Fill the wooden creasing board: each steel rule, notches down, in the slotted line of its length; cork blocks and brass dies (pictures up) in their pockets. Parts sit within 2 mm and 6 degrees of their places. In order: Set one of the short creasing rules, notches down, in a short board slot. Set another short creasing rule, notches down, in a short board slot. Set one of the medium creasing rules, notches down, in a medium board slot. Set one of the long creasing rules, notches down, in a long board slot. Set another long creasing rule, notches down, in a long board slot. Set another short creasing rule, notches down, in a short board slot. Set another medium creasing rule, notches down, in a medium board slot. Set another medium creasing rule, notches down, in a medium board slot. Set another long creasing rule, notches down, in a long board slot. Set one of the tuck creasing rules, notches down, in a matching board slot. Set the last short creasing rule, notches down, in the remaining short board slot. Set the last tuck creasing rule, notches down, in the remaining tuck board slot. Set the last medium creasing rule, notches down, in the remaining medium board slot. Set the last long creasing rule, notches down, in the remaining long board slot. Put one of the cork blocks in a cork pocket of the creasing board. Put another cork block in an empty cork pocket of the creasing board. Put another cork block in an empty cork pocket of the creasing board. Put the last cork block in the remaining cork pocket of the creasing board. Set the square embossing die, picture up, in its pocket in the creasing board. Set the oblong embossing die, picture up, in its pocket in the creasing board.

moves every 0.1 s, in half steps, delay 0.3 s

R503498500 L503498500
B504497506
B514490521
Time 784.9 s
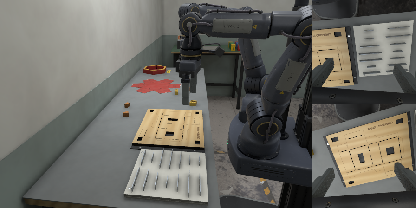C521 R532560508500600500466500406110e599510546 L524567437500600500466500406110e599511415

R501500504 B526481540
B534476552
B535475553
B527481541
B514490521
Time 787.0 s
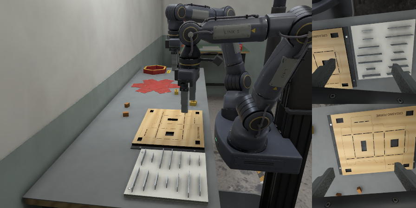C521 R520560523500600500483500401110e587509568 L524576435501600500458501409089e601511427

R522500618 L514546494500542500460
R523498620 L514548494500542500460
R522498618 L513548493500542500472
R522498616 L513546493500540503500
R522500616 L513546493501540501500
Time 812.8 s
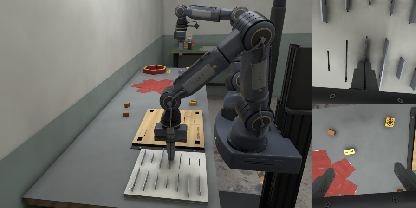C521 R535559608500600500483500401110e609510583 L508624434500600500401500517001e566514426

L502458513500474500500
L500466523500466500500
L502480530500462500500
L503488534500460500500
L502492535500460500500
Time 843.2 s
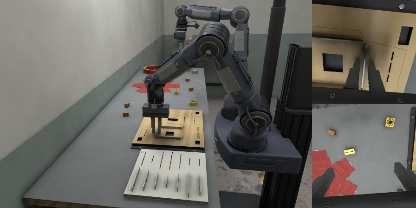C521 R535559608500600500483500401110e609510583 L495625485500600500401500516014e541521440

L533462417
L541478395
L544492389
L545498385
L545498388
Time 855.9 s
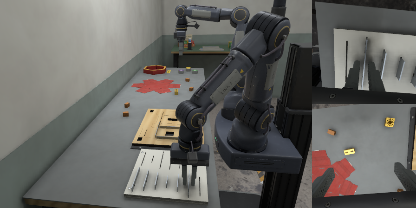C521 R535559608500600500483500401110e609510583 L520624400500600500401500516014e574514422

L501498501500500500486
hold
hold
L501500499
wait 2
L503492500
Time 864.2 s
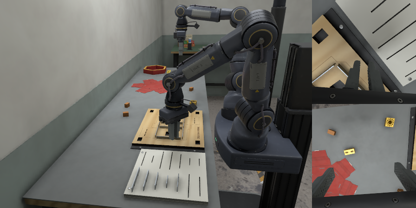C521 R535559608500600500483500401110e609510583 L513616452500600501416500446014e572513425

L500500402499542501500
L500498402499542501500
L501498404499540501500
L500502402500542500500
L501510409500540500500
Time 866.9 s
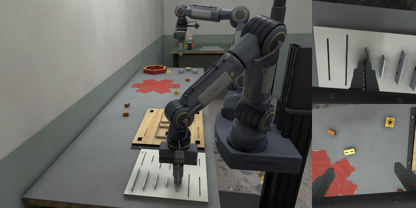C521 R535559608500600500483500401110e609510583 L511624402500600500401500516001e570516418

L497456511
L489444537
L480448567
L470464594
L466484609
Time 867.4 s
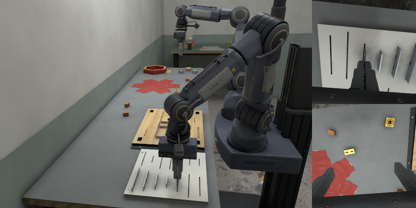C521 R535559608500600500483500401110e609510583 L510617405500600500401500516001e573514421

L465498614
L465500614e457514492
L464498612
L464498612
L464498615
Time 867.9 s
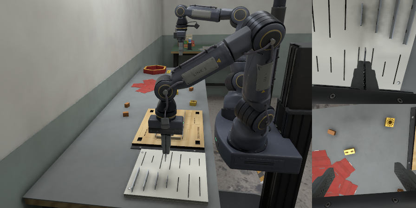C521 R535559608500600500483500401110e609510583 L501612435500600499401500516001e569515422

L464500615
L465500611
L464500612
L462502614
L465508608
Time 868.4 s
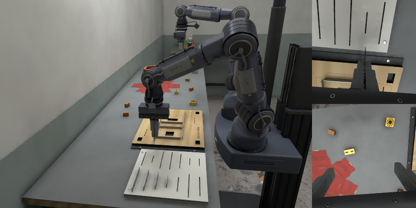C521 R535559608500600500483500401110e609510583 L491613464500600500401500516001e553520425

L472522590
L481530565
L491532533
L497526509500502500500
L501514499
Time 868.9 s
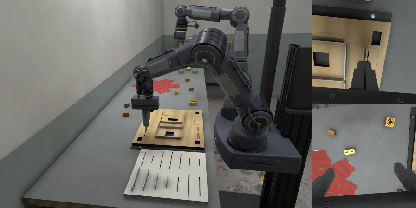C521 R535559608500600500483500401110e609510583 L484617486500600499401500516001e536527436

hold
hold
hold
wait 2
L501500496
hold
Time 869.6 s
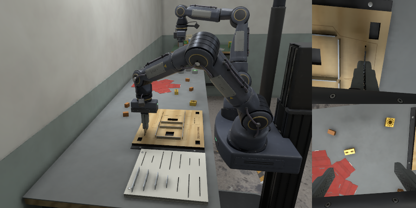C521 R535559608500600500483500401110e609510583 L483620487500600499401500517001e533528438

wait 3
L501500501
L501504501
L500508500
L501510499
L503512497
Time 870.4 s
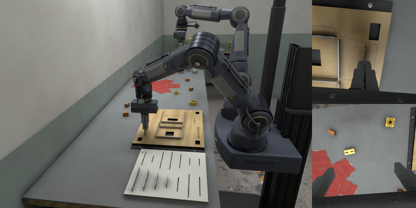C521 R535559608500600500483500401110e609510583 L483621487500600499401500517001e533528438

L501512499
L501510499
L503510500
hold
L501502499
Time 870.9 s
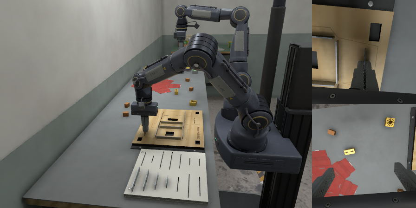C521 R535559608500600500483500401110e609510583 L483624487500600499401500517001e532529438

L501502499
hold
L501498499
hold
hold
hold
hold
L501498499500500500513
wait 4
L503500500
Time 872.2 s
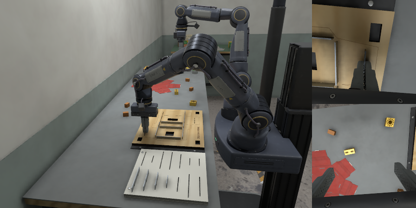C521 R535559608500600500483500401110e609510583 L483625487500600499401500517001e532529438

L503492500
L503476500
L505462480
L513458446
L523466413
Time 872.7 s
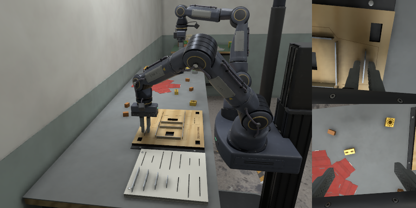C521 R535559608500600500483500401110e609510583 L483624487500600499401500517014e533529438

L528480396
L528492391
L528496388
L528498388
L529498386
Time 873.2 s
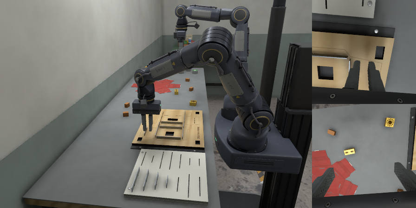C521 R535559608500600500483500401110e609510583 L488616469500600500401500517014e546522427

L528500388
L528500391
L529500389500498500500
L528498388
L528498388500500500500
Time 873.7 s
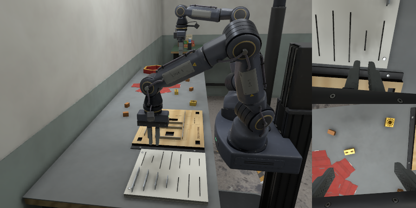C521 R535559608500600500483500401110e609510583 L494616440500600500401500517014e561518420

L528502388
L527514401
L521528423
L513536452
L507534479
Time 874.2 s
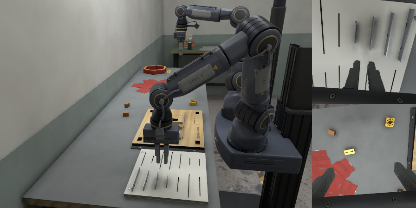C521 R535559608500600500483500401110e609510583 L501616412500600500401500516014e568517418

L503522497
L503510503
hold
hold
hold
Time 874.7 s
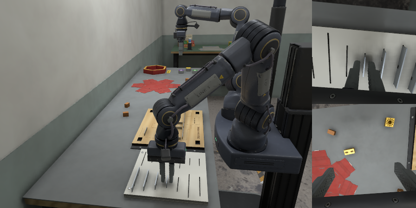C521 R535559608500600500483500401110e609510583 L503624403500600500401500517014e565519415

hold
hold
hold
hold
L501498501500500500486
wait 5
L501490499
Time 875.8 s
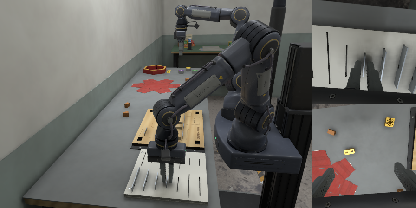C521 R535559608500600500483500401110e609510583 L503624404500600500401500516002e565519415

L501472499
L502454516
L502444544
L503450575
L502470599
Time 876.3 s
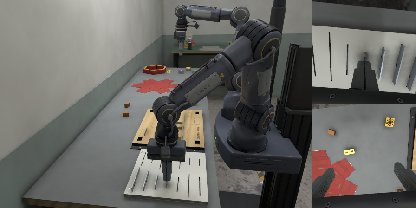C521 R535559608500600500483500401110e609510583 L503619404500600500401500516001e567518417

L502486613
L502496619
L503498617
L503500617
L503500617
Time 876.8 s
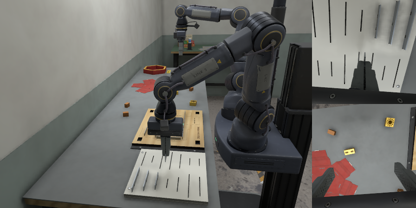C521 R535559608500600500483500401110e609510583 L503612429500600500401500516001e571514422

L502500619e462510502
L502498616
L503498617
L503498617
L502498619
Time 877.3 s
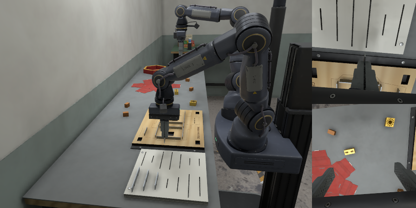C521 R535559608500600500483500401110e609510583 L504612459500600499401501517001e562516424

L502498616
L502500613
L503500617
L503498617
L502498616
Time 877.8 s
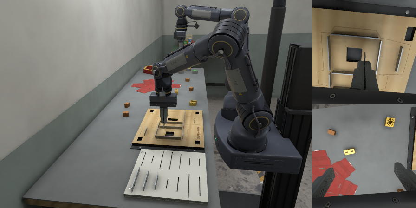C521 R535559608500600500483500401110e609510583 L504612492500600499401501516001e546520433

L502500616
L502502616
L502502613
L503510606
L503524592
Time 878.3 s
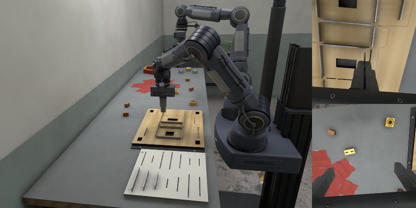C521 R535559608500600500483500401110e609510583 L504613520500600499401501516001e533526453

L502532558
L500532525e482522524
L501524504e487514504
hold
L501502499501500501500
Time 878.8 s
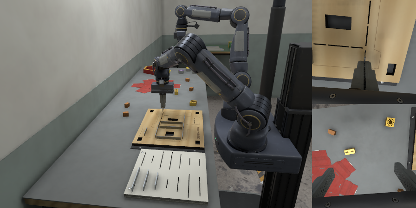C521 R535559608500600500483500401110e609510583 L505619539500600499401500517001e527533470

hold
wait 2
L500502497
L500506497
L501508496
L503510497
